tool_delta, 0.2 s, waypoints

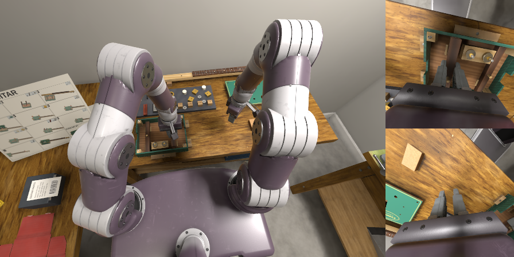R 189 673 420, 0 100 0, -60 0 -80, 20. L -96 714 356, 0 100 -4, -99 0 -13, 19. Base. Camera 782, 0 88 48, 100 0 0

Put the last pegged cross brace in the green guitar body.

R500500500 L499499503500500500481
